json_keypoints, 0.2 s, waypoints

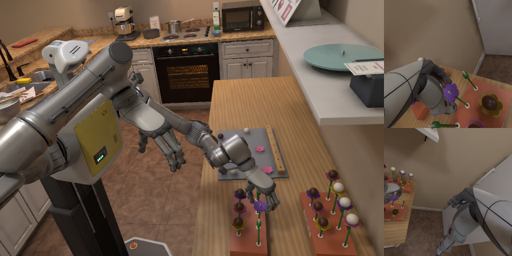R 464 -200 1348, 0 0 -100, 95 -32 0, 104, tips 9 -10 133, 25 112 135, 7 113 135, -11 113 131. L 692 19 982, 0 0 -100, -93 38 0, 48, tips 13 -18 134, 26 -81 135, 7 -82 135, -11 -45 64. Base. Camera 754 -713 1776, -31 79 -53, 95 30 -11
{"right": {"points": [463.9, -199.8, 1467.8, 405.6, -180.0, 1347.6, 522.7, -219.9, 1348.0], "thumb": [8.8, -10.0, 133.1], "index": [24.9, 112.3, 134.9], "middle": [6.5, 112.7, 135.3], "ring": [-11.4, 113.1, 131.3]}, "left": {"points": [691.9, 19.1, 1101.7, 660.7, 31.9, 981.6, 723.4, 6.3, 981.7], "thumb": [13.1, -17.6, 134.3], "index": [26.1, -81.1, 135.5], "middle": [6.7, -81.9, 135.3], "ring": [-10.6, -44.8, 63.9]}, "base": [0.0, 0.0, 0.000]}

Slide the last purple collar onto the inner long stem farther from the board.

{"right": {"points": [463.9, -199.8, 1467.8, 405.6, -179.9, 1347.7, 522.7, -219.7, 1347.9], "thumb": [8.8, -9.9, 133.1], "index": [24.9, 112.2, 134.9]}, "left": {"points": [692.8, 19.3, 1110.6, 660.8, 32.3, 990.6, 724.9, 6.1, 990.6], "thumb": [13.1, -16.6, 134.3], "index": [26.1, -82.1, 135.5], "middle": [6.7, -82.9, 135.3], "ring": [-10.6, -44.3, 64.7]}}
